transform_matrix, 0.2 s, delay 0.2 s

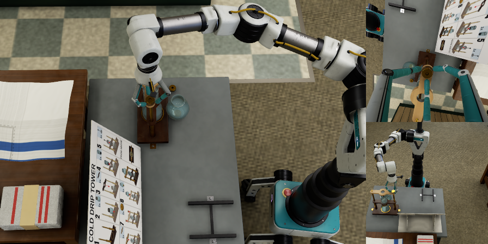R 709 -117 315, 0 0 -100, 98 -18 0, 36, tips 0 -25 199, 22 12 200, -21 12 199. Camera 561 590 1614, 2 -44 -90, -99 -10 3
matrix: 0.184 0.983 0.001 0.709 0.983 -0.184 0.001 -0.117 0.001 0.001 -1.000 0.315; gripper: 0.036; thumb: 0.000 -0.025 0.199; index: 0.022 0.012 0.200; middle: -0.021 0.012 0.199

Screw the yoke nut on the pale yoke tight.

matrix: -0.224 0.975 0.000 0.709 0.975 0.224 0.002 -0.117 0.002 0.000 -1.000 0.314; gripper: 0.010; thumb: 0.000 -0.014 0.197; index: 0.009 0.005 0.197; middle: -0.009 0.005 0.196
